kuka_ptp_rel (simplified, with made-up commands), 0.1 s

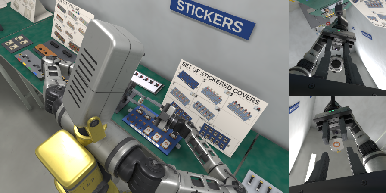R joints 54 51 -80 116 3 42 -155, 314 7 201, -19 95 26, -82 0 -57, 39. L joints 63 68 -86 126 -2 32 -147, 325 48 184, 1 -100 0, 82 0 57, 29. Torso joints 371. Base. Camera -105 -349 899, 49 42 -76, 65 -76 0

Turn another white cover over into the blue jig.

R: PTP_REL {A1 0.00, A2 -0.73, A3 0.02, A4 -0.09, A5 -0.15, A6 -0.64, A7 0.06}
L: GRIP(26.9)
